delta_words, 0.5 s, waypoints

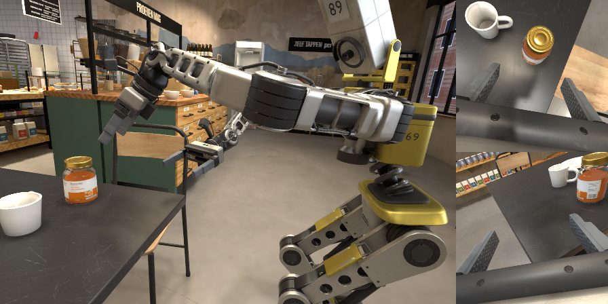R -114 229 653, -58 22 -79, -81 0 59, 104. L -261 132 593, -57 82 -1, -2 0 100, 90. Camera 310, 2 26 96, 100 -6 0

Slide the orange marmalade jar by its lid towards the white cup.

done
